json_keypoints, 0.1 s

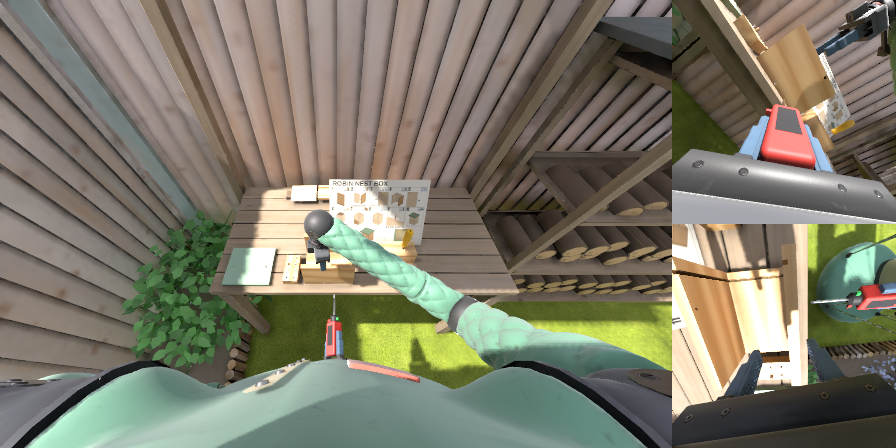R 529 51 927, 2 1 -100, -99 -15 -2, 62. L 308 8 769, 100 1 1, 0 -71 71, 42. Base. Head 0 52. Camera 133 1 1644, 61 0 -79, 0 -100 0
{"right": {"points": [527.2, 50.1, 1047.0, 570.0, 56.9, 927.8, 488.8, 44.8, 926.3]}, "left": {"points": [188.2, 7.4, 767.6, 308.1, -13.7, 790.6, 308.2, 30.0, 746.8]}, "base": [0.0, 0.0, 0.000], "head": [0.000, 0.906]}

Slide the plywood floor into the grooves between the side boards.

{"right": {"points": [547.6, 51.0, 1056.5, 597.8, 71.6, 938.4, 504.9, 35.2, 934.8]}, "left": {"points": [188.2, 7.2, 767.9, 308.1, -10.5, 787.5, 308.3, 26.2, 750.8]}}
